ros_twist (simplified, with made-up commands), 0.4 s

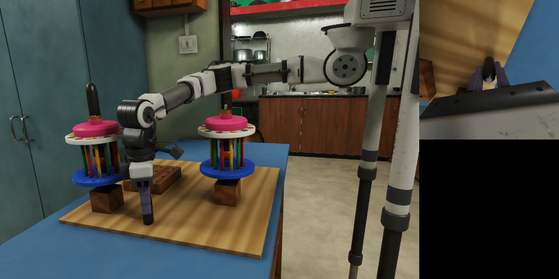R 692 352 860, 0 -1 -100, -49 87 0, 26. Base. Camera 351 862 1172, 31 -92 -25, -95 -31 -4

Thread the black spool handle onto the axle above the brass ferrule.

twist: {linear: {x: -0.005, y: -0.007, z: 0.051}, angular: {x: 0.00, y: 0.00, z: 0.02}}
gripper: {position: 0.000}
cmd_vel: {linear: {x: 0.000, y: 0.000}, angular: {z: 0.000}}
